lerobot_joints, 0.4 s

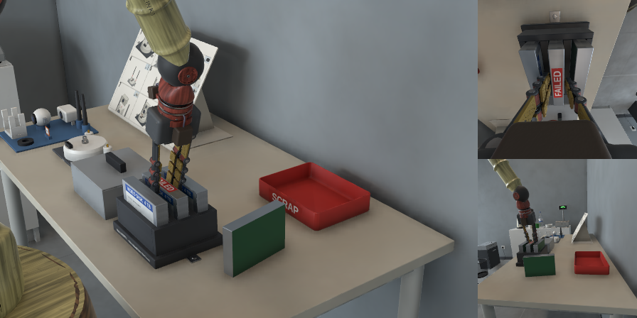R joints -8 20 21 110 38 28 79, 541 158 132, 7 30 -95, -97 25 1, 31. Torso joints 255. Camera -270 -753 728, 68 60 -41, 65 -76 -2
{"j1.pos": -8.5, "j2.pos": 19.8, "j3.pos": 21.0, "j4.pos": 109.9, "j5.pos": 38.4, "j6.pos": 27.7, "j7.pos": 78.9, "grip.pos": 23, "t1.pos": 254.7}

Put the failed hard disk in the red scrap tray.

{"j1.pos": -8.6, "j2.pos": 20.1, "j3.pos": 21.5, "j4.pos": 109.7, "j5.pos": 39.4, "j6.pos": 27.0, "j7.pos": 78.0, "grip.pos": 23, "t1.pos": 254.7}
